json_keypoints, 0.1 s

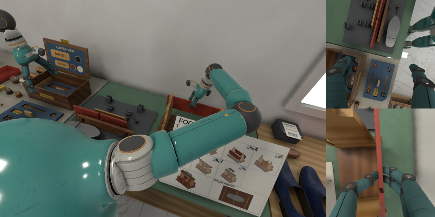R 556 -428 157, 18 21 -96, 97 -21 14, 1, tips 0 -11 144, 12 8 146, -12 7 146. L 424 248 271, 1 -26 -97, -100 1 -1, 126, tips 0 75 145, 12 -74 147, -12 -74 147. Base. Camera -151 -279 711, 75 0 -66, 9 -99 11
{"right": {"points": [534.0, -452.9, 272.5, 545.8, -425.4, 155.8, 566.5, -430.0, 158.8], "thumb": [0.0, -10.9, 144.3], "index": [11.5, 7.7, 145.9], "middle": [-11.5, 7.5, 146.3]}, "left": {"points": [422.8, 278.9, 386.8, 350.5, 248.6, 270.2, 496.6, 247.2, 271.6], "thumb": [0.0, 75.1, 145.4], "index": [11.5, -74.0, 146.6], "middle": [-11.5, -74.0, 146.6]}, "base": [0.0, 0.0, 0.000]}

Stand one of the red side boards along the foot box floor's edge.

{"right": {"points": [538.4, -455.0, 268.8, 548.7, -427.3, 152.1, 568.1, -431.5, 154.5], "thumb": [0.0, 16.1, 128.2], "index": [11.5, -14.5, 133.6], "middle": [-11.5, -15.7, 133.7]}, "left": {"points": [422.8, 278.8, 387.0, 350.5, 248.6, 270.4, 496.6, 247.1, 271.7]}, "base": [-0.1, 0.0, 0.000]}
